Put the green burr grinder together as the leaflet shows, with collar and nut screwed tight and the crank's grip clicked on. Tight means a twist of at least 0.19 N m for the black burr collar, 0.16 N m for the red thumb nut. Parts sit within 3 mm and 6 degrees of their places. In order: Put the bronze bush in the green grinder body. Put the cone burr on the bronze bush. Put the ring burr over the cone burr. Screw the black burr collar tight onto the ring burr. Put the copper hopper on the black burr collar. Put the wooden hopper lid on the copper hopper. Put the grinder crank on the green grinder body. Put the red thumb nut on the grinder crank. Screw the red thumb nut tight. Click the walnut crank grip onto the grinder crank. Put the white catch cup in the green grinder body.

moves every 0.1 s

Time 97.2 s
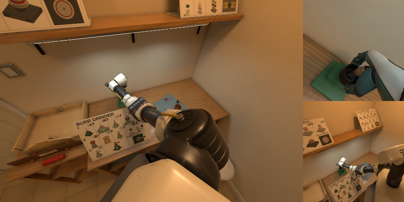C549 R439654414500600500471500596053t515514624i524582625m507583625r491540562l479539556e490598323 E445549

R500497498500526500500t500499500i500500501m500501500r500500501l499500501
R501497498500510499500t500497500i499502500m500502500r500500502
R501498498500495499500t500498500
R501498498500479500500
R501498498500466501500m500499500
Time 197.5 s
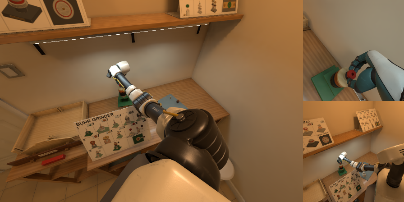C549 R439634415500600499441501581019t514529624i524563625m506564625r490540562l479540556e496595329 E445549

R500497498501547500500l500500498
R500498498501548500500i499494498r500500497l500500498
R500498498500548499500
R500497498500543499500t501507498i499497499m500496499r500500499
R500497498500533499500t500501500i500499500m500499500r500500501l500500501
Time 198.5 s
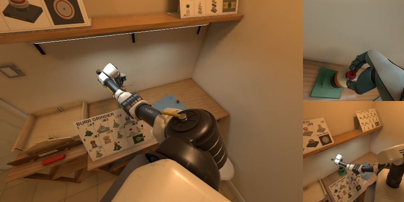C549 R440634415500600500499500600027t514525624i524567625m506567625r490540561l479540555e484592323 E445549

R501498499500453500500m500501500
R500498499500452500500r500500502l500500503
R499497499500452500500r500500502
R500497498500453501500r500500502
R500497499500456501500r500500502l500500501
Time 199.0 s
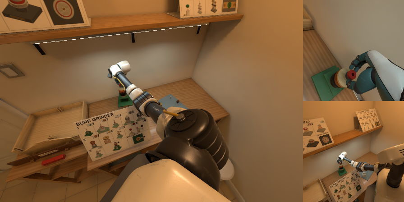C549 R439634415501600500425501566027t515525624i524568625m506568625r490540564l478540558e496595329 E445549

R500497499500459501500t500505500i500495500m500495500r500500502l501499501
R500497499500467501500
R500497498500478501500i500495500m500495500
R501497497500493501500t499501500i500500499m500499500
R501497497500508500500t499506498i500498499m500498499r500500499
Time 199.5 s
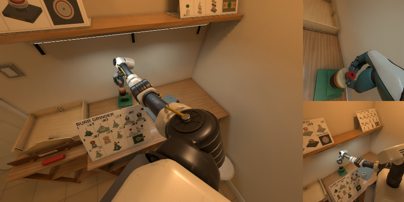C549 R439634415500600500405500532021t516527625i524564625m506564626r491540566l479539559e494581336 E445549

R501498497500523500500t500512497i499497499m500496498r500500497l500500498
R501498498500534500500t501513496i499495499m500494497
R501498498500541500500r500500497l501500497
R500498498500545500500t502512497i499494499m500494498r500500497
R500498498500547500500l501501497
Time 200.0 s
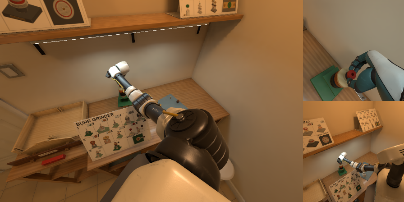C549 R439634415500600500445500584019t515530624i524563625m506564625r491540561l480539556e495596328 E445549

R500498498501547500500r499500497
R501498498500548499500
R501498498500548499500l500500498
R501497498500541499500t500505499i500497499m500497499r500500499l500500499
R501498498500529499500t499500500i500501500m500501500r501500501l500500501
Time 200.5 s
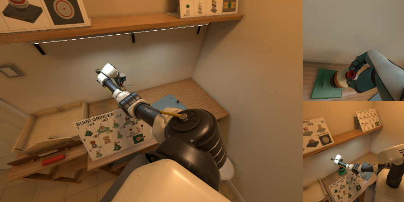C549 R440634415500600500520500598019t515529624i524563625m506564625r490540559l479540553e482591323 E445549

R501498498t500498500i500503500m500503500
R501497497500498500500t501497500i500504500m500504500r500500501
R501498498500481500500
R501498498500465500500t500499500i500502500r500500501
R501498499500455500500r500500503l500500502
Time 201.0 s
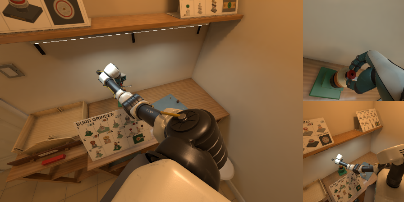C549 R440634415500600500493500600027t515526624i524567625m506568626r491540561l479540555e485593323 E445549

R500498498500453500500r500501504l500499503
R500498499500453501500
R499497498500452501500r499500502l500499502
R500497498500453501500r499500502l500500502
R499497499500456501500
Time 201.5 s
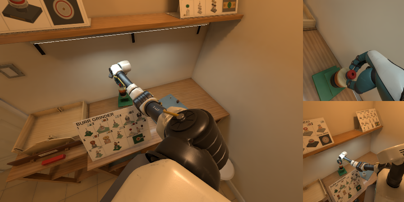C549 R439634415501600500427501568027t515526624i524568625m506568626r490540565l479539558e496594330 E445549

R500497499500461501500t500505500i500495500m500495500
R500497499500469501500
R500497497500480501500t500505500i500495500m500494500
R500497497500490501500t500502499i499499499m500499499
Rt500508498i499497499m500498499r500500499l501500499
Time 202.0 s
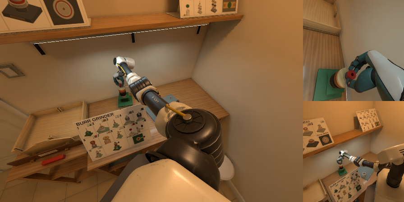C549 R439634415500600500404500527021t516527625i524564625m506563625r490540566l478539559e493578337 E445549

R501497497500500500500t500513496i499495498m500497497r500500497l501500497
Rt500514496m500496498
Ri499494498m500495498r500500497
Rr500500497l501501498
R500497497500505500500l501501498
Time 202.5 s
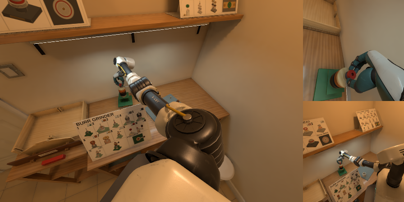C549 R439635415500600500404500527019t516529624i524564625m506563625r490540562l479539556e493578337 E445549

R500497497500511500500r500500497l500500498
R500497497501522500500r500501497l500500498
R500497498501532500500
R501497498500539500500i499494499r500501498l500501498
R501497498500544500500
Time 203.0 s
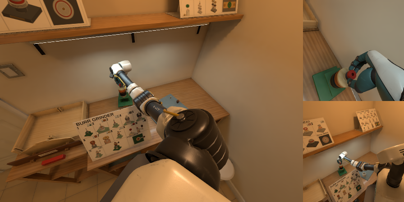C549 R439635415500600500430500571019t514530624i524564625m506563625r490541558l478540553e497594330 E445549

R500497498500546500500
R500497498501547500500t503512497r500501498l500501499
R501497498500548500500
R501497498500548499500
R501497498500543499500t501507498i499496499m500497499
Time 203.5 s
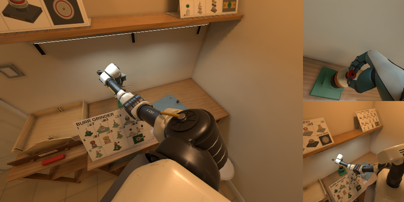C549 R439635415499600500506500600019t514530624i524564626m506563625r490542556l478541551e486594323 E445549

R500497498501532499500t499501500i500499500m500499500r500500501
R501497498500518499500t499498500i500502500m500502500
R501497498500501499500t500497500i500504500m500504500
R501497498500484499500
R502498498500468500500i500502500m500502500
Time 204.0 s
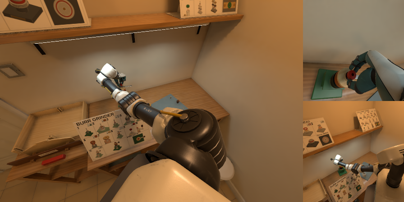C549 R439634415500600500512500599026t513526624i524567626m506567625r490542557l478541551e481590323 E445549

R502499498500457500500t501499500i500501500r500498503l501498503
R501499498500453500500m500501500r500497504l500499503
R500498499500452500500t501500500r500499506l500498506
R500497499500452500500t501500500l500499504
R500498498500453500500r500500503l500500503
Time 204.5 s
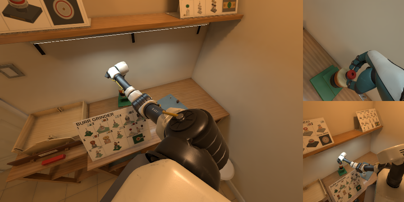C549 R439634415501600500435500576027t514526624i524568626m506568625r490540563l478539557e495596327 E445549

R500497498500456501500r500500502l501500502
R500497499500459501500t500504500i500494500m500495500r500500503l501500502
R500497499500468501500
R500497498499479501500t500501500i500494500m500495500l500500501
R500498497500495500500i500498500m500500499
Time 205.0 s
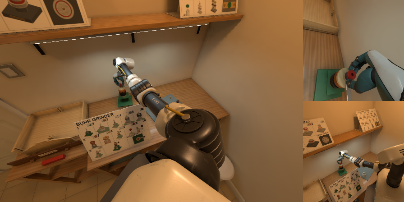C549 R439634415500600500405500531021t515527624i524563626m506563625r490540566l479539559e494581336 E445549

R501497497500509500500t501506499i499497499m500499499r500500499l500500499
R501498496500524500500t501512497i499495498m500497498r500500497l500500497
R501498497500535501500t502514497i499494498m500495499l501500497
R501498497500541500500i499493498r500500497
R500498498500545500500i499492498m500495499r500500497l501501498
